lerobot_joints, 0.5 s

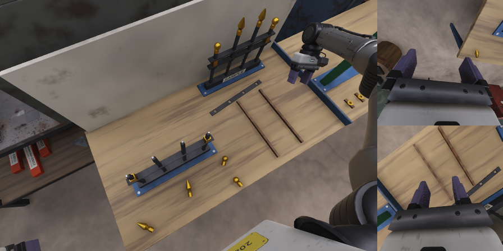R joints 67 67 -99 46 114 -99 -1, 368 -651 231, -48 37 -80, 45 88 14, 50. L joints -23 59 18 126 62 -100 23, 304 461 272, 0 0 -100, 0 -100 0, 94. Torso joints 507. Base. Head -30 69. Camera 209 -28 850, 32 -18 -93, -50 -87 0
{"right_j1.pos": 67.1, "right_j2.pos": 67.4, "right_j3.pos": -99.2, "right_j4.pos": 46.3, "right_j5.pos": 114.0, "right_j6.pos": -98.5, "right_j7.pos": -1.2, "right_grip.pos": 53, "left_j1.pos": -23.3, "left_j2.pos": 59.4, "left_j3.pos": 17.7, "left_j4.pos": 126.2, "left_j5.pos": 62.4, "left_j6.pos": -99.7, "left_j7.pos": 22.9, "left_grip.pos": 100, "t1.pos": 507.0, "forward.pos": 0.0, "left.pos": 0.0, "turn_left.pos": 0.0, "pan.pos": -29.9, "tilt.pos": 68.5}

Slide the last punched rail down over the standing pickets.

{"right_j1.pos": 66.0, "right_j2.pos": 66.9, "right_j3.pos": -97.7, "right_j4.pos": 55.7, "right_j5.pos": 107.7, "right_j6.pos": -89.6, "right_j7.pos": -12.2, "right_grip.pos": 53, "left_j1.pos": -23.3, "left_j2.pos": 59.4, "left_j3.pos": 17.7, "left_j4.pos": 126.3, "left_j5.pos": 62.4, "left_j6.pos": -99.7, "left_j7.pos": 22.9, "left_grip.pos": 100, "t1.pos": 507.0, "forward.pos": 0.0, "left.pos": 0.0, "turn_left.pos": 0.0, "pan.pos": -30.0, "tilt.pos": 68.5}
